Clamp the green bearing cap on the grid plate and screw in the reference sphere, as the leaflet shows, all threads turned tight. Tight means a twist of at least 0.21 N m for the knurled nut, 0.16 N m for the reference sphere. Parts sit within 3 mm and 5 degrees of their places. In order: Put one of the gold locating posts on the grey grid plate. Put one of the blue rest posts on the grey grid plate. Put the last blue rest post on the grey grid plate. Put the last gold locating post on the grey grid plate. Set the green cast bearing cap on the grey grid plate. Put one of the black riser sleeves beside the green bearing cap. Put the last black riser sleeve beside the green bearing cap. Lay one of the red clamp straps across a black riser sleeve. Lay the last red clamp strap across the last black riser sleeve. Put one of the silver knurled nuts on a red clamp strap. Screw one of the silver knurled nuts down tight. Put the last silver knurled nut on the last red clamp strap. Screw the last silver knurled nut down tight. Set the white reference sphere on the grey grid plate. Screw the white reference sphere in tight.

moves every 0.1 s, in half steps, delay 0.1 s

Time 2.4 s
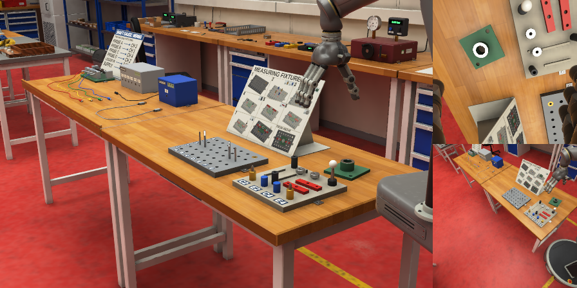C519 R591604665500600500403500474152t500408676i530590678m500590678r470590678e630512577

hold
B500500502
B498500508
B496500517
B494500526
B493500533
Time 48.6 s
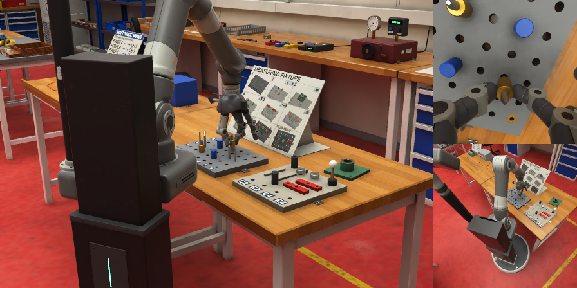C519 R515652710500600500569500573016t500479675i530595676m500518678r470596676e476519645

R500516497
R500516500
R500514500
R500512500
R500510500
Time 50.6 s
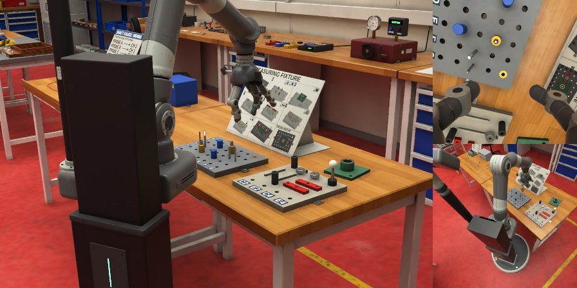C519 R533622701501600502568498573067t500454676i530621660m500544678r470622659e476512630

R613470450i500502498r500502498
R614484449
R614494449
R616506448r500502498
R614516449r500503497
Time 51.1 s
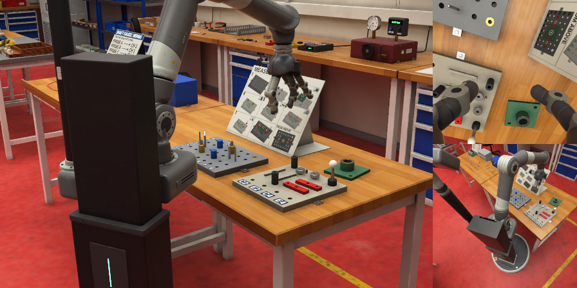C519 R561616689500600500568500573068t500453676i530624657m500545678r470623659e486515632

R612528449
R609538451
R604550453
R600564456
R586580463
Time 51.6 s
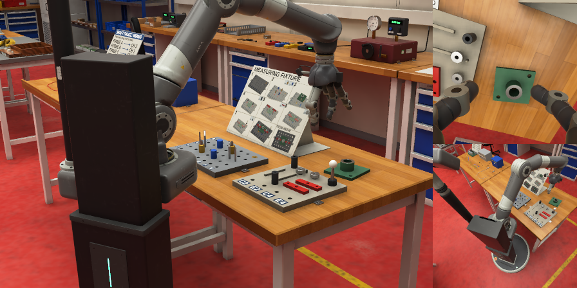C519 R594627674499600500568500573068t500453676i530624657m500545678r470622659e510531636

R572590467
R550590478
R529582488
R513562497500500497500
R503538500
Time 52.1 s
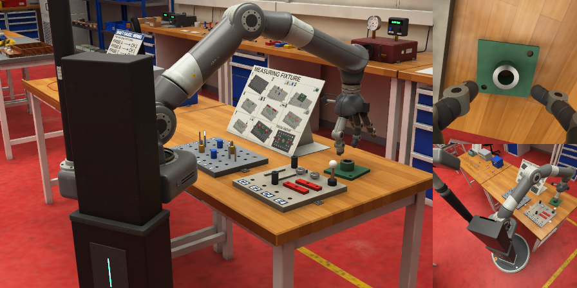C519 R609650667499600500568500573068t500453676i530624657m500545678r470622659e523544637

R498516501
hold
hold
hold
hold
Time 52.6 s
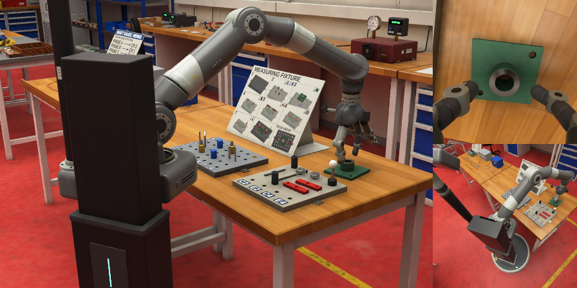C519 R609653667500600500568500573068t500453676i530624657m500545678r470622659e523545637

R498512501t500505500m500495500r500503498
R498524501
R500532500t500505500m500495500
R500530500t500505500m500495500
R500522500t500505500m500495500
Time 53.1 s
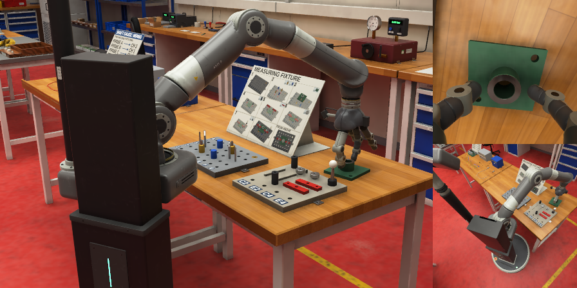C519 R609658667500600500568500573059t500458676i530624657m500540678r470624657e524546638

R500514500t500506500m500495500
Rt500506500m500495500
Rt500506500m500495500
Rt500506500m500495500
Rt500501500m500495500
